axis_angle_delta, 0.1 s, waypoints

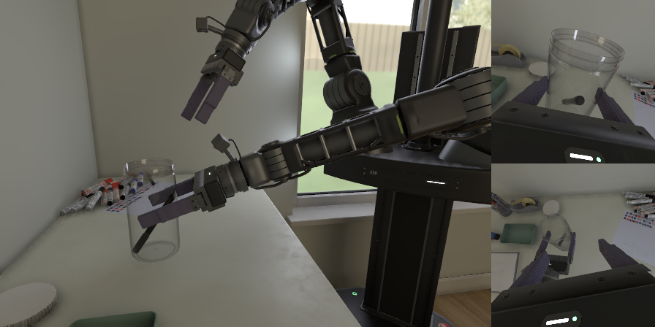R 512 -383 287, 49 -24 -84, -49 -87 -4, 100. L 635 -386 114, 63 -69 -34, -74 -68 0, 93. Camera 970 66 340, -80 -55 -24, -57 82 1

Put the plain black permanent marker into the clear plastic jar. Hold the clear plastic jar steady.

right position: -0.9 -1.3 1.5; rotation: -0.59 -0.71 0.37 6.8; gripper: 11.0
left position: 1.9 -1.4 -1.6; rotation: 0.01 -0.23 -0.97 0.8; gripper: 9.1
